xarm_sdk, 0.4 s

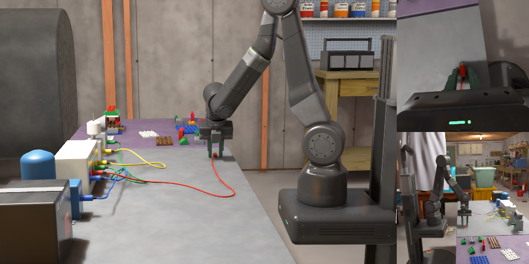R 370 -239 776, 0 -38 -93, -100 -1 0, 25. Base. Camera 421 1417 1189, 0 -98 -20, -100 0 -1
arm.set_servo_cartesian([369.5, -239.0, 775.9, 180.0, -22.1, -89.3])
arm.set_gripper_position(193)
base.move(0.0, 0.0, 0.0)

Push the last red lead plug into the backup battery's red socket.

arm.set_servo_cartesian([370.1, -237.5, 782.3, 180.0, -22.1, -89.2])
arm.set_gripper_position(0)
